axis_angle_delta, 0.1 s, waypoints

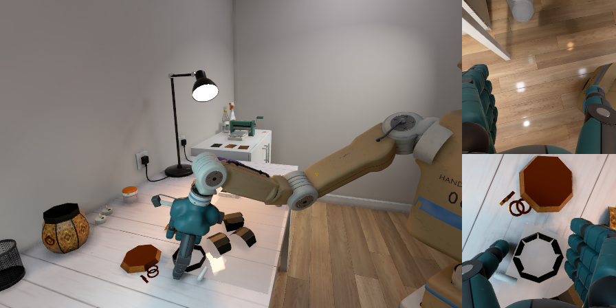R 723 -409 37, 27 -22 -94, -37 -92 11, 101, tips 0 -65 180, 43 62 183, 14 62 183, -14 62 183, -43 62 183. L 646 257 4, 21 -38 -90, -84 -55 3, 156, tips 0 97 180, 43 -93 183, 14 -93 183, -14 -93 183, -43 -93 183. Camera 832 153 488, -41 -86 -29, -90 44 -2

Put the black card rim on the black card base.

right position: 0.0 0.0 -0.4; rotation: 0.67 0.28 -0.69 0.6; gripper: 10.1; thumb: 0.0 0.1 0.0; index: 0.0 -0.1 0.0; middle: 0.0 -0.1 0.0; ring: 0.0 -0.1 0.0; little: 0.0 -0.1 0.0
left position: 0.0 0.0 -0.1; rotation: -0.23 -0.95 0.21 0.1
